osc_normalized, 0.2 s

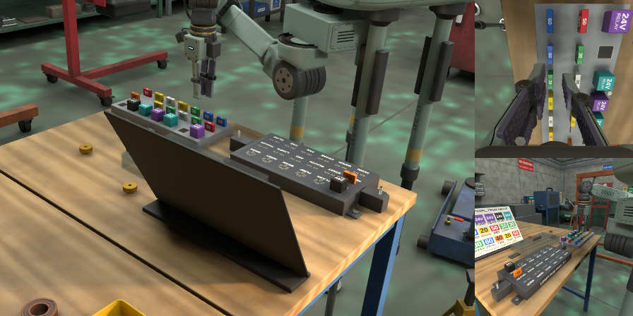R 497 -46 961, 0 1 -100, 93 37 0, 21. Base. Camera 1104 1175 1487, -45 -76 -47, -87 49 5

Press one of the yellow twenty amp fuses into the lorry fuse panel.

[0.074, -0.247, -0.045, 0.000, 0.000, 0.000, 0.65, 0.000, 0.000, 0.000]
